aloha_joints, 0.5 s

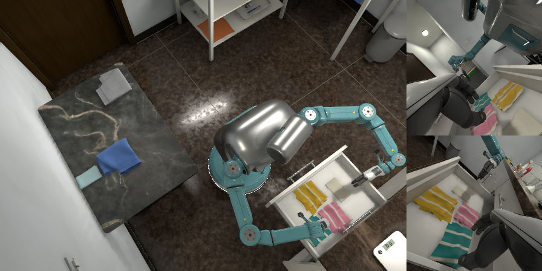R joints 109 27 -81 92 90 -68 -13, 597 -39 792, 3 -15 -99, 25 96 -13, 60, tips 15 9 125, 21 84 125, 4 84 125. L joints 106 66 -95 75 -22 80 82, 552 301 782, -2 -50 -87, 5 86 -50, 30, tips 15 -24 124, 21 -69 125, 4 -70 125. Torso joints 78. Base. Camera 409 -541 2409, -32 19 -93, 58 82 -3
[1.842, 1.148, -1.652, 1.308, -0.376, 1.397, 1.430, 0.31, 0.015, -0.024, 0.124, 0.021, -0.069, 0.125, 0.004, -0.070, 0.125, 1.909, 0.469, -1.414, 1.603, 1.577, -1.194, -0.221, 0.62, 0.015, 0.009, 0.125, 0.021, 0.084, 0.125, 0.004, 0.084, 0.125, 0.078, 0.000, 0.000, 0.000]

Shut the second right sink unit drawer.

[1.817, 1.377, -1.643, 1.612, -0.376, 1.231, 1.473, 0.18, 0.015, -0.031, 0.124, 0.021, -0.063, 0.125, 0.004, -0.062, 0.125, 1.909, 0.468, -1.414, 1.605, 1.576, -1.194, -0.218, 0.63, 0.015, 0.009, 0.125, 0.021, 0.084, 0.125, 0.004, 0.084, 0.125, 0.078, 0.000, 0.000, 0.000]
